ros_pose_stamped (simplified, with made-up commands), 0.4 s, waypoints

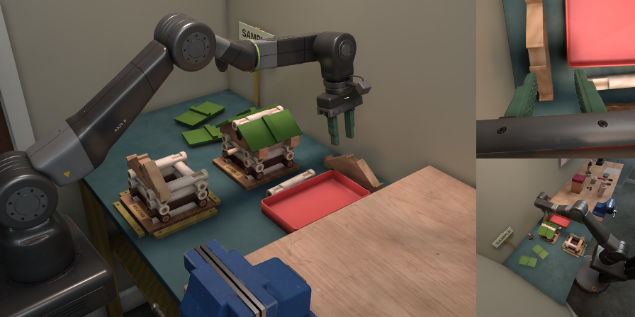R 788 -178 127, 4 -19 -98, -100 3 -4, 42. Base. Camera -93 -884 743, 52 67 -52, 79 -62 -1
pose: {position: {x: 0.7880, y: -0.1784, z: 0.1273}, orientation: {x: 0.693, y: -0.714, z: 0.081, w: 0.053}}
gripper: {position: 0.0425}
base: {forward: 0.0000, left: 0.0000, turn_left: 0.000}

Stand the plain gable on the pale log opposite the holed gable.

pose: {position: {x: 0.8183, y: -0.1891, z: 0.0883}, orientation: {x: 0.693, y: -0.714, z: 0.089, w: 0.057}}
base: {forward: -0.0001, left: 0.0001, turn_left: 0.000}
